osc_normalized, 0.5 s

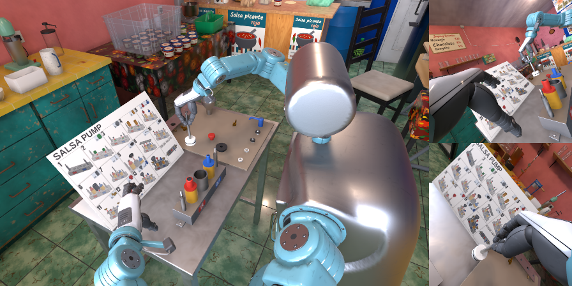R 541 -167 202, 0 0 -100, 99 15 0, 0, tips 16 38 124, 21 51 125, 4 55 126. L 488 193 176, 15 -62 -77, -64 53 -56, 96, tips 15 12 123, 21 -106 124, 4 -106 125. Base. Camera 153 509 730, 30 -71 -63, -93 -36 -3

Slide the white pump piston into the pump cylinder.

[-0.423, 0.578, 0.228, 0.000, 0.000, 0.000, 1.00, 0.000, 0.000, 0.000, 0.000, 0.000, 0.000, 0.000, -0.010, -0.003, 0.000, 0.000, 0.000, 0.000, 0.000, 0.000, -1.00, 0.000, 0.000, 0.000, 0.000, 0.000, 0.000, 0.000, 0.000, 0.000, 0.000, 0.000, 0.000]
